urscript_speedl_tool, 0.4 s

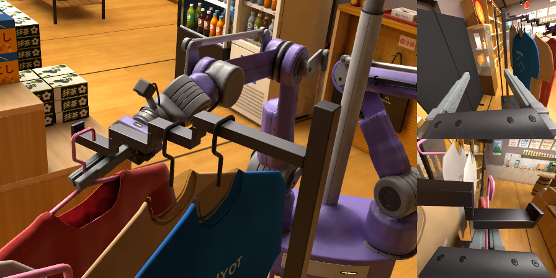R -160 447 703, -63 28 -73, -76 0 65, 5. L 546 452 867, -54 7 -84, -84 8 54, 80. Camera 1797, 4 46 89, 100 -8 0

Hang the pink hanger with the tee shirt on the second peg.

speedl(in_tool([0.018, -0.121, -0.002, 0.00, 0.00, 0.00]), a=5) # right
rq_move(255) # right
speedl(in_tool([0.000, 0.000, 0.000, 0.00, 0.00, 0.00]), a=5) # left
rq_move(0) # left
